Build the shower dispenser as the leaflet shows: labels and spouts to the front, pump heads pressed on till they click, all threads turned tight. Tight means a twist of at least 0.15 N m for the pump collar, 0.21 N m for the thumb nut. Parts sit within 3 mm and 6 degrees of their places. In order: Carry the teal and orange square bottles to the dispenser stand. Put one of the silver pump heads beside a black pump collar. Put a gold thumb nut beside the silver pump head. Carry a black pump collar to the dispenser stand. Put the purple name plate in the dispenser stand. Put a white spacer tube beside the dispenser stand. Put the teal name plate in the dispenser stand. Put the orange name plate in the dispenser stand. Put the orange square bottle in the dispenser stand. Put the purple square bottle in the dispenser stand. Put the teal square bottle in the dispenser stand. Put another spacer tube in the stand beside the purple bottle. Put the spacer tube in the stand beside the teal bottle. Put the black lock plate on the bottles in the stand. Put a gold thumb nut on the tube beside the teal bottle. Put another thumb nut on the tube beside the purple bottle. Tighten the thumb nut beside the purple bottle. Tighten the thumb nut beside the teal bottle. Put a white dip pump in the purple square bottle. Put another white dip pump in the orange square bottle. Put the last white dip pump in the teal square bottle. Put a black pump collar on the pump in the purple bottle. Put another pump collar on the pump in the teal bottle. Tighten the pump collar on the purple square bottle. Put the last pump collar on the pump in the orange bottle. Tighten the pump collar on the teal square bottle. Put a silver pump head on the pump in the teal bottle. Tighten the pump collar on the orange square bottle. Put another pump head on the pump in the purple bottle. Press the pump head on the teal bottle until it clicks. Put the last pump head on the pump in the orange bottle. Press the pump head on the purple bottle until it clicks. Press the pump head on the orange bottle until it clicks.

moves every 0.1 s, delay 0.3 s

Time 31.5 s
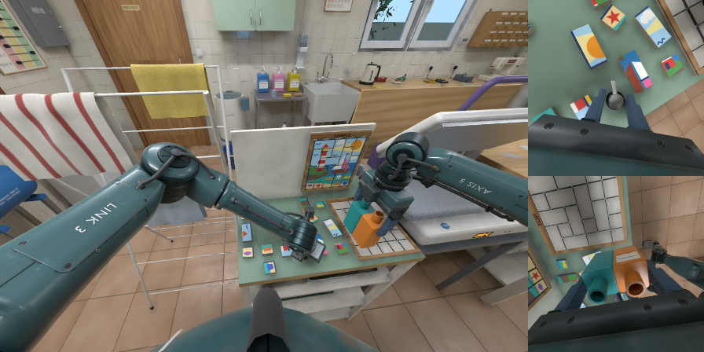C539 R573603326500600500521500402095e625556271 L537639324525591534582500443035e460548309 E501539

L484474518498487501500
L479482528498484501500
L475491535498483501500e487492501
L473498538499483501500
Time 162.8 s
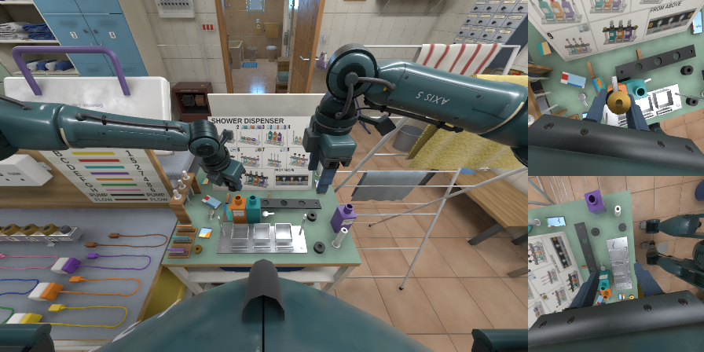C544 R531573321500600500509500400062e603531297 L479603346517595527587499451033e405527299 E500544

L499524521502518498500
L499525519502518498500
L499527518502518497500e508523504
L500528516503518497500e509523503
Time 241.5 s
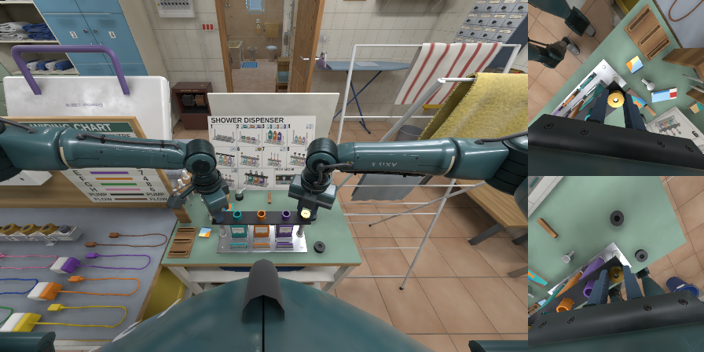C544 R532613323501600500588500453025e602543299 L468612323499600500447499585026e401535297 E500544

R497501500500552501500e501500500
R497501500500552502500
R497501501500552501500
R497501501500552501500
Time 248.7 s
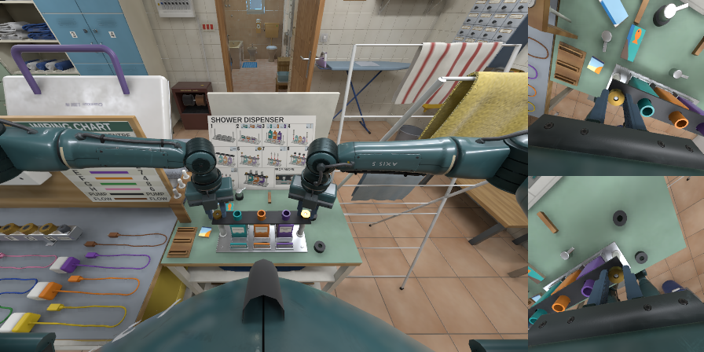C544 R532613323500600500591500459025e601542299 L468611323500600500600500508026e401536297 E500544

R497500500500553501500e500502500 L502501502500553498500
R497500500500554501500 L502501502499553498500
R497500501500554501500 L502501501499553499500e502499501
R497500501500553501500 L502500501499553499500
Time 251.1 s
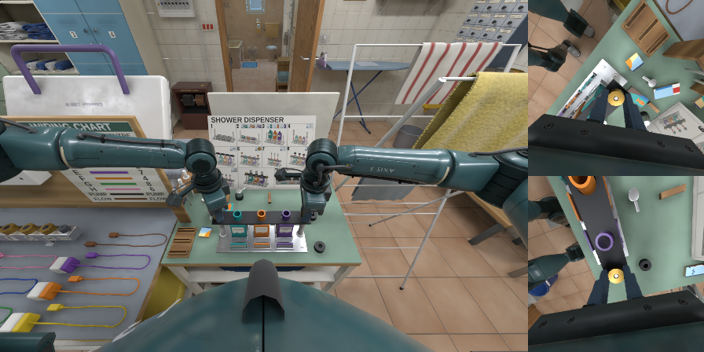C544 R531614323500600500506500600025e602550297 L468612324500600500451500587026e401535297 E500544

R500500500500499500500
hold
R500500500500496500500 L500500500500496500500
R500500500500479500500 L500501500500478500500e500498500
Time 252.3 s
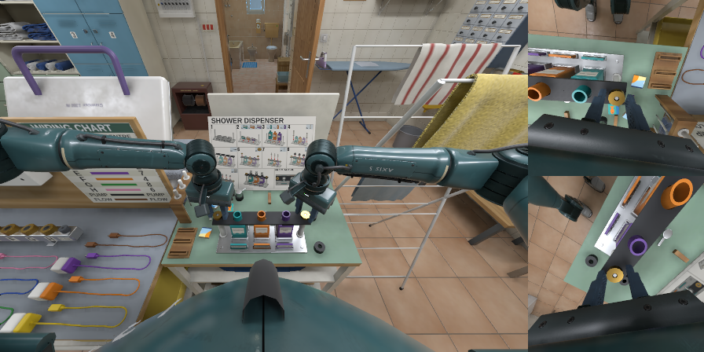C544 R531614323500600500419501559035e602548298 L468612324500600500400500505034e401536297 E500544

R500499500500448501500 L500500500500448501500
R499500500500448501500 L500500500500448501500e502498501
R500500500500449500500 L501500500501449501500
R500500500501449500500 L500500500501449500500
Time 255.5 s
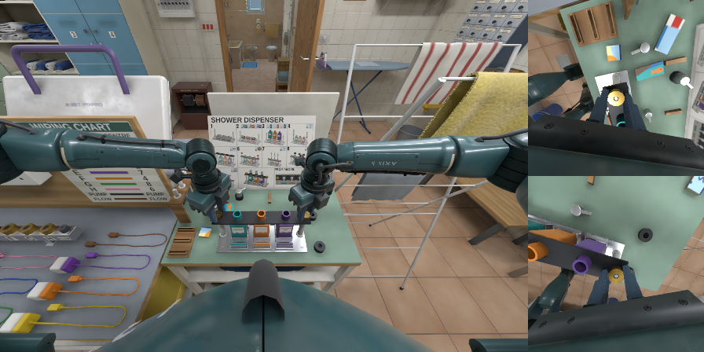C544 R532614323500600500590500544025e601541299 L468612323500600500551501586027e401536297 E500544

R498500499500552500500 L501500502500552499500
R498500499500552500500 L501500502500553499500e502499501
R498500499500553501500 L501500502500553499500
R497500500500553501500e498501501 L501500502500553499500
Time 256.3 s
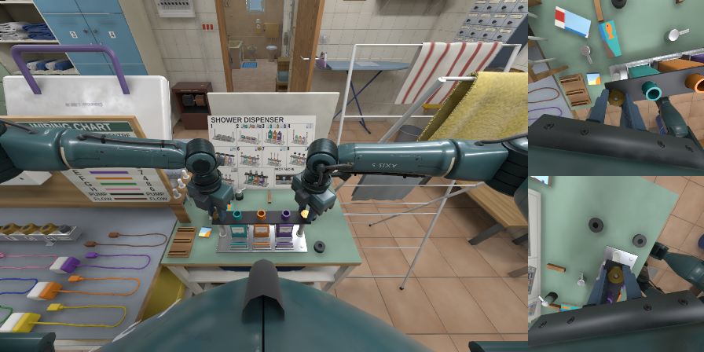C544 R532614323501600500546500411025e602543299 L468612324499600500587501451027e401536298 E500544

R497500501500552501500 L502500501499552499500
R497500501500552501500e499501501 L502500501499553498500e499500500
R497500502500552501500 L502500501499553498500
R497500502500552501500 L502500501499552499500
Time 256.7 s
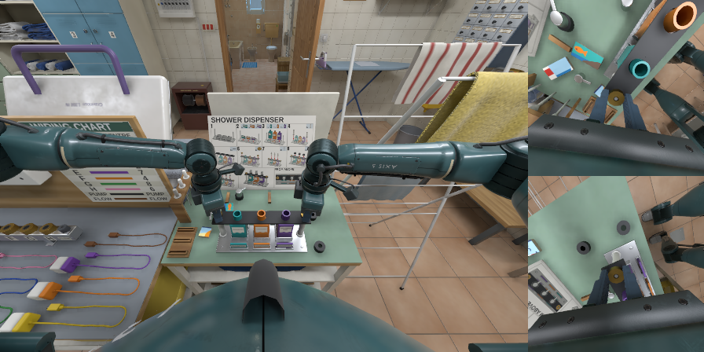C544 R532614323501600500471500404025e602544298 L468612324499600500528500404027e401535298 E500544

R497500502501553501500 L502500501499552499500e502498501
R498500502501553501500 L502500500499553499500
R498500503501553501500 L502500500499553499500
R498500503501552500500e500502500 L502500500499552499500
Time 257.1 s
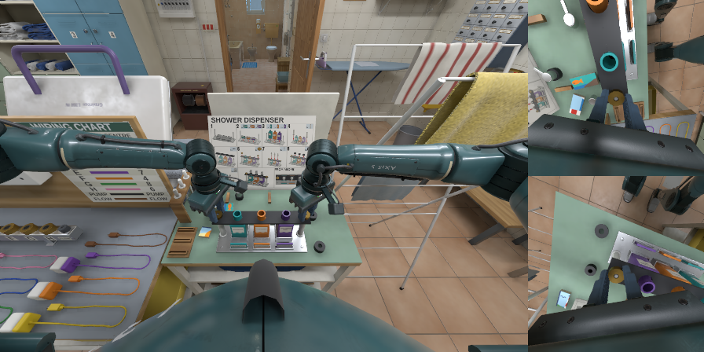C544 R532614323501600500412500452025e602546298 L468612324500600501453500412027e401536297 E500544

R499500503501552500500 L502500500499552500500
R499500503501553500500 L501500500499553500500
R499500503501553500500e500502500 L501500500499552500500e502498501
R500500503501552500500 L501500500499552500500
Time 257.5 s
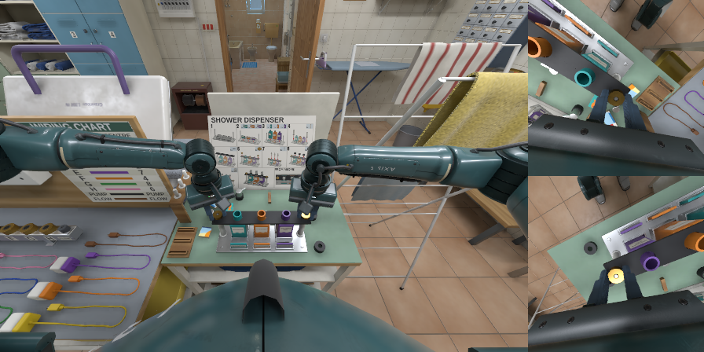C544 R532614323500600499404500528025e602547298 L468612324500600501404500471027e401536297 E500544

R500500502500552500500 L501500500499552500500
R500500502500553500500 L501500500499552499500
R500500502500550500500 L501500500499548499500e500498500
R501500501500531500500 L500500500499530499500
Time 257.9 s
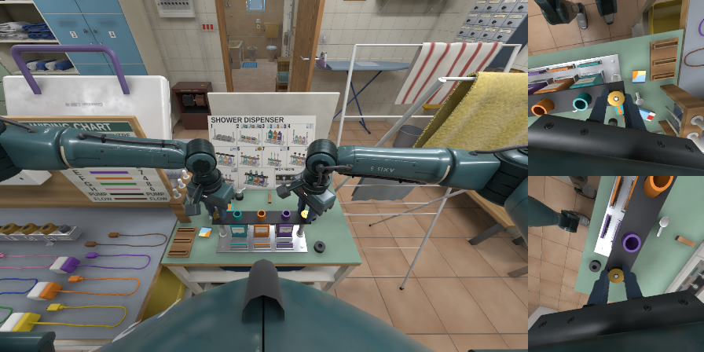C544 R531614323500600500451500587025e602548298 L468612324500600500411500546027e402535298 E500544

R501500501500511500500 L500500500499511499500
hold
hold
R501500501500500500510 L500500500499500500510
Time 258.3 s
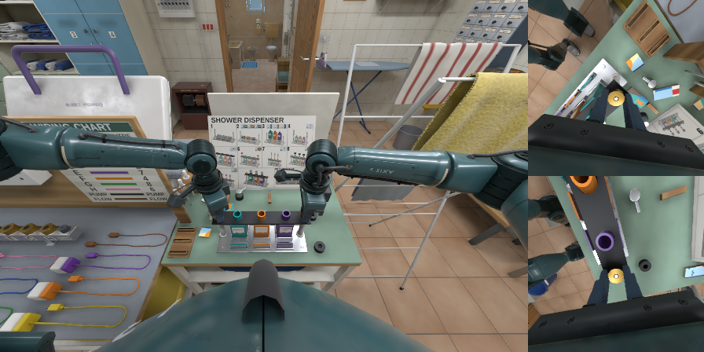C544 R531614323500600500505500600025e602550297 L468612324500600500450499586027e402535298 E500544

L500500500499500500508
hold
L500500500
R500500500500496500500 L500500500500496500500
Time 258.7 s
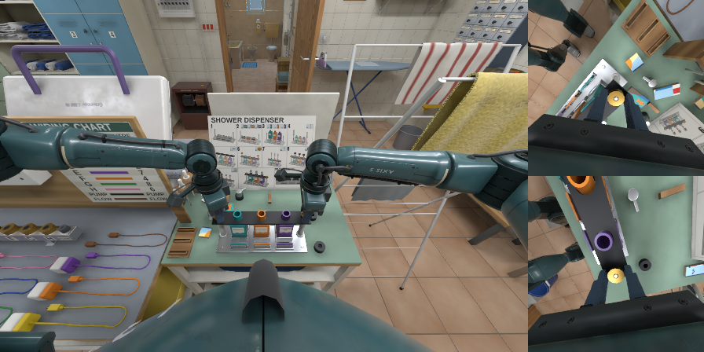C544 R532614323500600500506500600035e602551297 L468612324499600500450500587035e402535298 E500544

R500500500500478500500 L500500500500478500500
R500500500500459500500e498494502 L500500500501459500500
R499500500500450500500 L500500500501450500500
R499500500501449500500 L500500500500449500500e500499500
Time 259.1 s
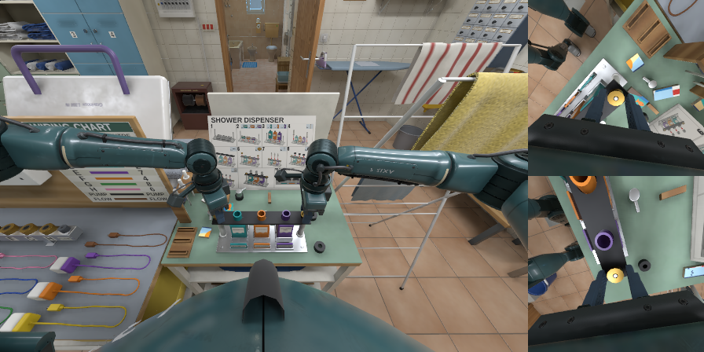C544 R532614323500600500500500600035e602550297 L468612324500600500445500583035e402535298 E500544

R500500500501449500500 L500500500500449500500
R501500500500448500500 L500500500500448501500
R500500500500448500500 L500501500500448501500e502499501
R500500500500448500500e500494501 L500500500500448500500
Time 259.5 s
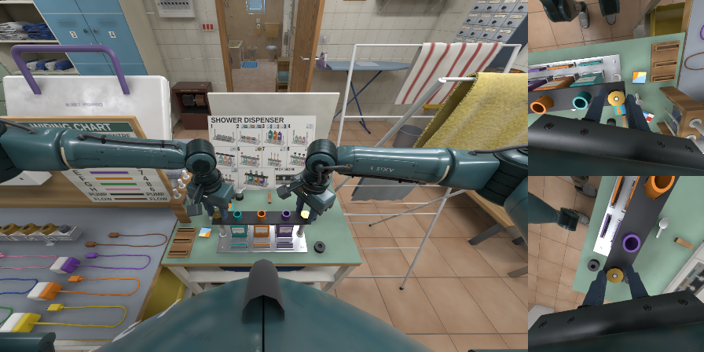C544 R531614323500600500440500580035e602548298 L468612324500600500406500534035e401536297 E500544

R500500500500448500500 L500499500500448500500
R499499500500449500500 L500499500500449500500
R500500500501448500500 L500501500500448501500
R500500500501448500500 L500501500500448501500e502498501
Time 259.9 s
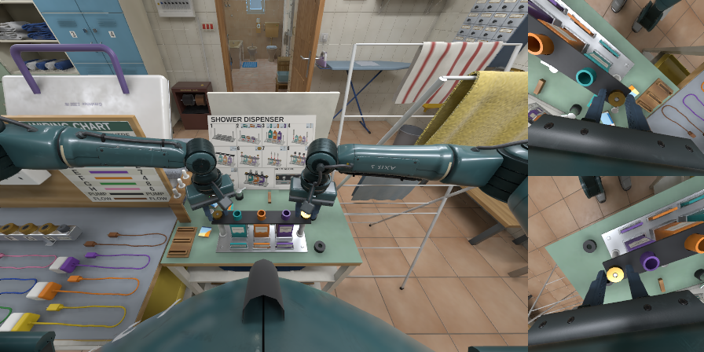C544 R532613323500600500400500505035e602546298 L468612324500600500414500449035e401535297 E500544

R500500500500449500500 L500500500501449501500
R500500500500449500500e499494501 L500499500501449501500
R500500500500448500500 L500500500500448500500
R500500500500448500500 L500500500500448500500
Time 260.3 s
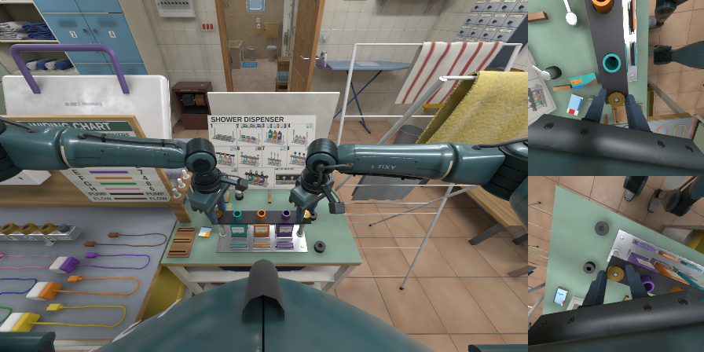C544 R531613323500600500425500433035e602545298 L468612324500600500475500403035e401535297 E500544

R500500500500449500500 L500500500500448500500e500499500
R500500500500449500500 L500500500500448500500
R500500500500448500500 L500500500500449500500
R500500500500448500500 L500501500500449501500
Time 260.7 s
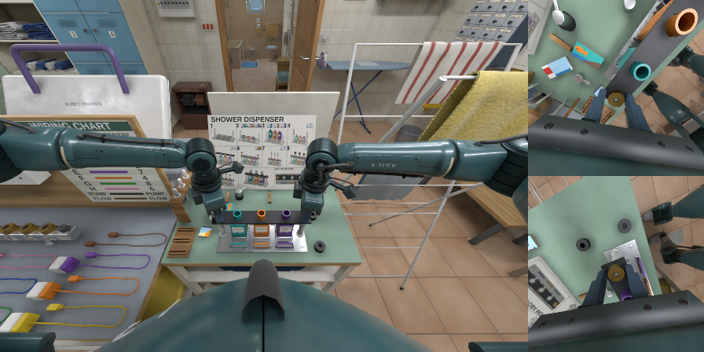C544 R532613323500600500493500400035e602544298 L468611324500600500550500413035e401536297 E500544

R500500500500448500500 L500500500500448501500e502497501
R500500500500448500500e499494501 L500500500501448500500
R500500500500448500500 L500499500501448500500
R500500500501449500500 L500500500500448500500
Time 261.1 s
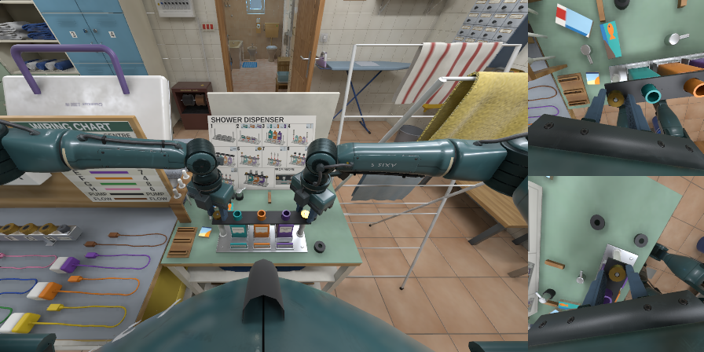C544 R532614323500600500565500424035e602543298 L468612324500600500596500473035e401536297 E500544

R500501500500449500500 L500500500500449500500
R500500500500448500500 L500500500500449501500e499500500
R500500500500448500500 L500500500500448500500
R500500500500452500500 L500500500500452500500e500499500
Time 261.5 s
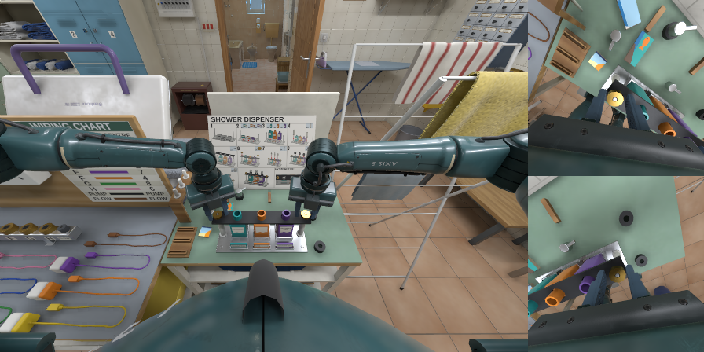C544 R532613323500600500600500492035e601541299 L468612324500600500587500549035e401536297 E500544

R500500500500470500500 L500501500500470500500
hold
L500500500500498500500
R500500500500500500482 L500500500500500500482
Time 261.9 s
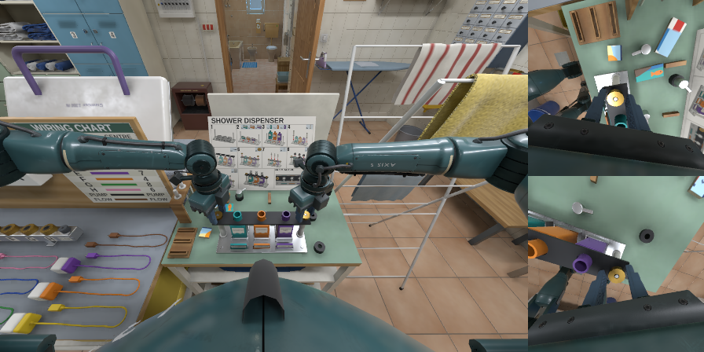C544 R532615323500600499580500559035e601542299 L468613324500600500534500594035e401537297 E500544

hold
hold
hold
R499500499500504500500 L501500501501504500500
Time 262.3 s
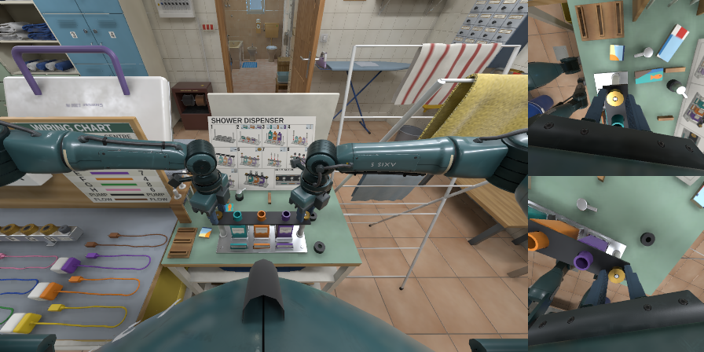C544 R532614323500600500578500563027e601541299 L468613324500600500530500595030e401537297 E500544

R499500499500522500500 L501500501501522500500
R499500499500541500500 L501500501500541500500
R499500499500550500500 L501500501500550499500e500498500
R499500499500552500500 L501500501500552499500
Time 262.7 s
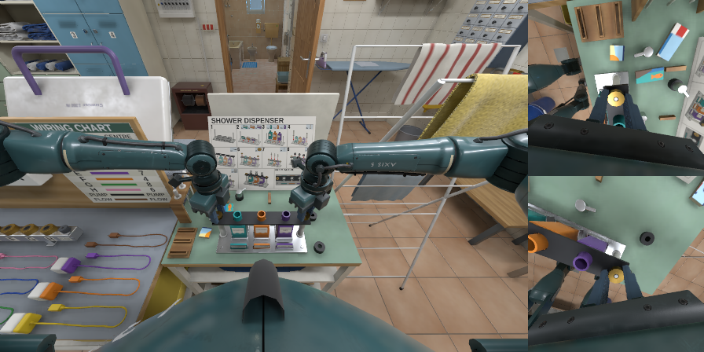C544 R532614323500600500582500557025e601541299 L468613323500600500536501593027e401537297 E500544

R499500499500552500500e498501501 L501500501500553499500
R498500499500552500500 L501500501500553499500
R498500499500552500500 L501500501500553499500e500498500
R498500499500552500500 L501500501499552499500
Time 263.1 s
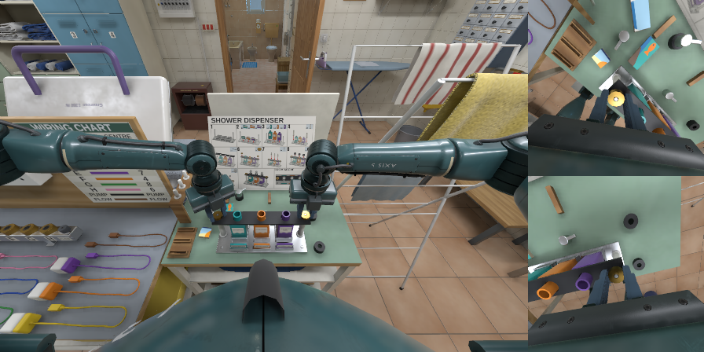C544 R532614323500600500599500488025e601543299 L468613323500600500589500545027e401536297 E500544

R497500499500553501500 L501500501499552499500
R497500500500552501500 L501500501500553499500
R497500500500552501500e499501501 L501500501500553499500e500498500
R497500500500552501500 L502500501499552498500
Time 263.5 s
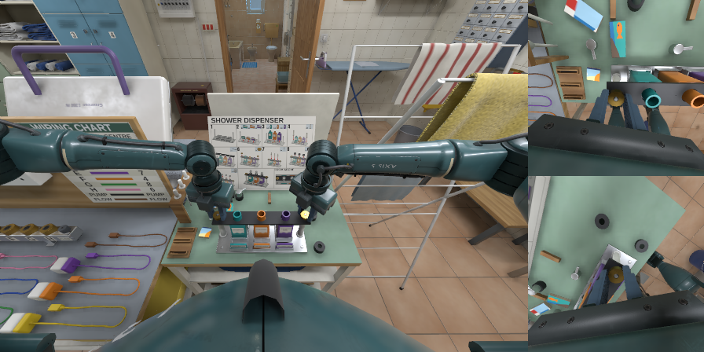C544 R532614323501600500570500428025e602543298 L468613323499600500598501479027e401536297 E500544

R497500501500552501500 L502500501499552498500
R497500501500552501500 L502500501499553499500e499499500
R497500501500553501500 L502500501499553499500
R497500502500552501500 L502500501499552499500
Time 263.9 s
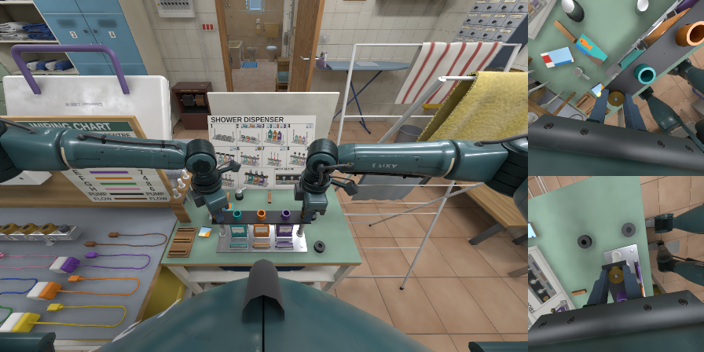C544 R532614323501600500499500400025e602543298 L468612324499600500555501416027e401536298 E500544

R497500502501552501500 L502500501499553499500e500498500
R497500502501553501500 L502500501498553499500
R498500503501553501500 L502500501498553499500
R498500503501552501500e500501500 L501500501499553499500
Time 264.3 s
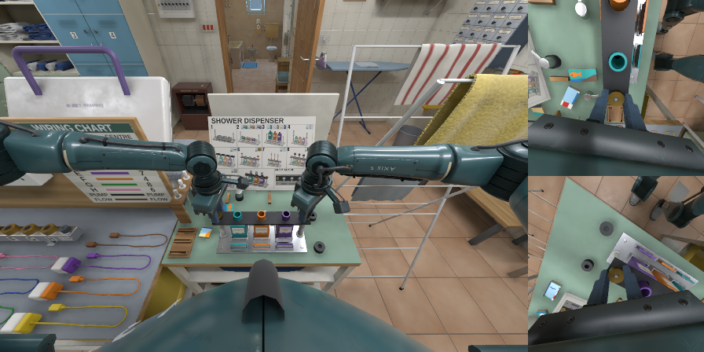C544 R532615323501600500423500436025e602546298 L468613324499600501471501404027e401537298 E500544

R498500503501552500500 L501500501499552499500
R499500503501552500500 L501500500499552499500e500497500
R499500503501553500500 L501500500499553499500
R500500503501553500500 L501499500500552499500
